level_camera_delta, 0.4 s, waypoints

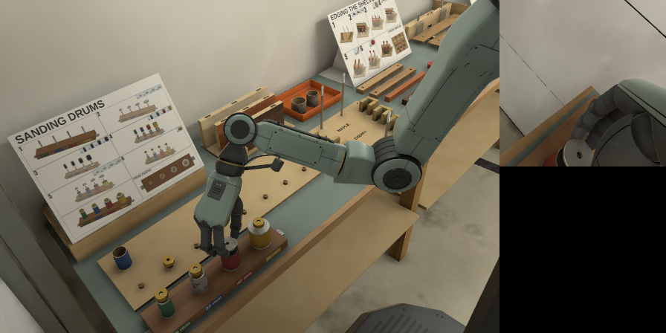R -117 707 603, -1 100 -2, -53 -2 -85, 35, tips 19 28 149, 31 81 150, 7 82 150, -14 51 67. Base. Camera 815, -6 63 77, 100 9 0

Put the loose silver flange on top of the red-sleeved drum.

R500504500500475500486t502518496i498491498m500491497r500499501 B500500500
